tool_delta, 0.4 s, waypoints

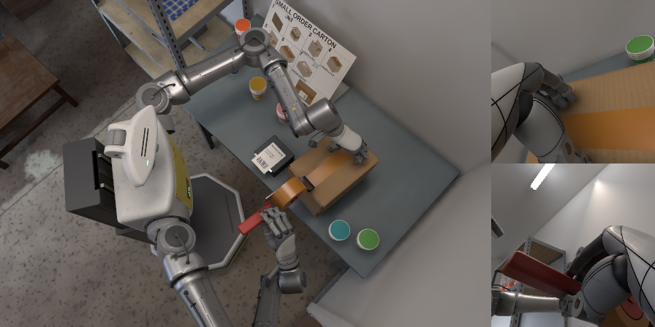R -21 1070 188, -55 3 84, 33 -91 25, 17, tips 15 31 134, 25 62 135, 8 65 135, -11 68 130. L 255 1155 405, 1 100 -2, -91 2 41, 77, tips 11 -4 134, 25 -98 135, 6 -98 135, -11 -98 131. Base. Camera 1374, -7 95 32, 100 7 0

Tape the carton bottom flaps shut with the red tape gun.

R496451499499501477485t492533488i497488496m499493497r499492497 L499500509502500500497t500497501i500500500m500500500r500500500 B500500500
